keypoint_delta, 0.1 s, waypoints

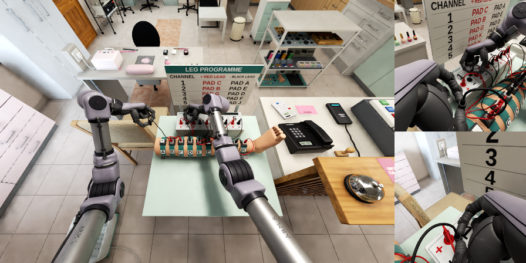R -61 614 433, -56 75 -35, -45 8 89, 0, tips 14 35 108, 22 55 110, 5 45 62, -12 43 56, -28 40 51. L -212 502 332, 47 80 -37, -43 -16 -89, 1, tips 15 -35 109, 22 -55 110, 5 -46 62, -12 -43 55, -28 -41 50. Base. Head 0 60. Camera 1570, 0 87 50, 100 0 0

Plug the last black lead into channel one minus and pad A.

R500501500499502505503501497t502510495i499489493m500500500r500501499l500500499 L500500500502501504498499496t503491496i499510494m500501501r500500501l500500501 B500500500 E501500
